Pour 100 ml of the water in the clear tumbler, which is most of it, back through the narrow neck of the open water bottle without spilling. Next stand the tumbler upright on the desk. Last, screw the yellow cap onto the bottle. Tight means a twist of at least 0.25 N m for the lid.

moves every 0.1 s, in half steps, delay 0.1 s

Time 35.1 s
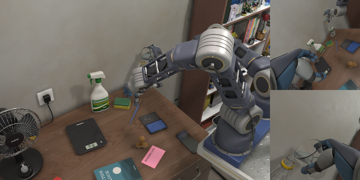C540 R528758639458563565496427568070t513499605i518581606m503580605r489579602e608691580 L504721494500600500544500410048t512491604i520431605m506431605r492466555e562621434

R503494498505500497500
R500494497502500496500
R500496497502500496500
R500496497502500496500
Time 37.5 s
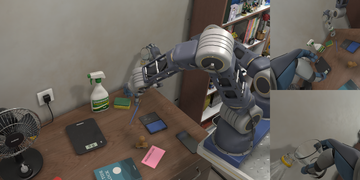C540 R528757638469560574482420557070t513499605i518581606m503580605r489579602e604690577 L504721494500600500544500410048t512491604i520431605m506431605r492466555e562621434

R500496497505500497500
R500496497504500495500
R502494499504502495500
R502494499504500495500
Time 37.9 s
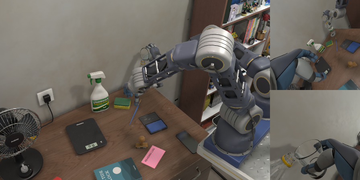C540 R527756637471559576479419555070t513499605i518581606m503580605r489579602e603690576 L504721494500600500544500410048t512491604i520431605m506431605r492466555e562621434

R500496497504500495500
R499494496505500494500
R499494496505500494500
R499494498504500495500
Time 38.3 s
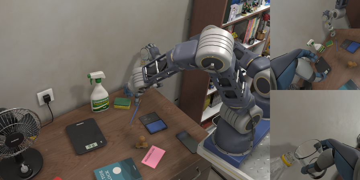C540 R527756637474557578476418552070t513499605i518581606m503580605r489579602e602690576 L504721494500600500544500410048t512491604i520431605m506431605r492466555e562621434

R499496498504500495500
R500496497503500498500
R504498499496500505500
R508500501490500514500
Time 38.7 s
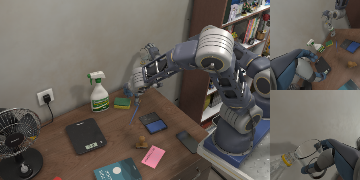C540 R527755637475556579474418551070t513499605i518581606m503580605r489579602e601690575 L504721494500600500544500410048t512491604i520431605m506431605r492466555e562621434

R510502503485500520500
R508504504480500524500
R508504504478500528500e531510520
R508506504476500529500i499480501m501489500r501493501e531512520
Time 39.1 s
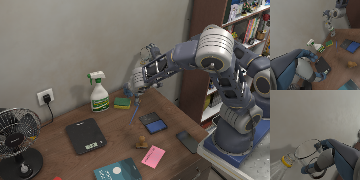C540 R528757638468561573485421559070t513499605i518581606m503580605r489579602e604690577 L504721494500600500544500410048t512491604i520431605m506431605r492466555e562621434

R508506504480500527500
R506504501483500521500
R504502499491500511500m501488499r500494500
R504496499498500504500
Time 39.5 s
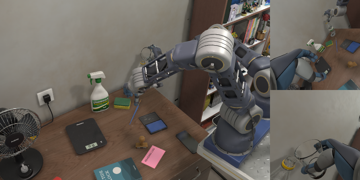C540 R529759639455564562500430572070t513499605i517581606m504580606r490579603e610692581 L504721494500600500544500410048t512491604i520431605m506431605r492466555e562621434

R502496499
hold
hold
hold
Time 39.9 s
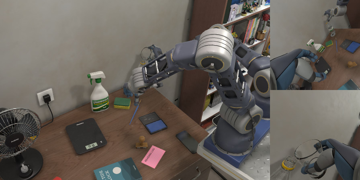C540 R529759639454564562501431572070t513499605i517581606m504580605r489579602e610693581 L504721494500600500544500410048t512491604i520431605m506431605r492466555e562621434

hold
hold
hold
hold
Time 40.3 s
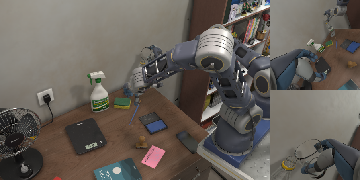C540 R529759639454564562501430572070t513499605i517581606m504580605r489579602e610693581 L504721494500600500544500410048t512491604i520431605m506431605r492466555e562621434

hold
hold
hold
hold
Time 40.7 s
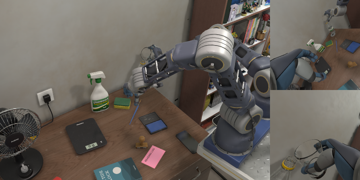C540 R529759639454564562501430572070t513499605i517581606m504580605r489579602e610693581 L504721494500600500544500410048t512491604i520431605m506431605r492466555e562621434

hold
hold
hold
hold
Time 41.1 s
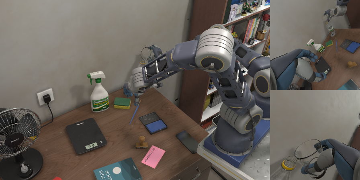C540 R529759639454564562501430572070t513499605i517581606m504580605r489579602e610693581 L504721494500600500544500410048t512491604i520431605m506431605r492466555e562621434

hold
hold
hold
hold
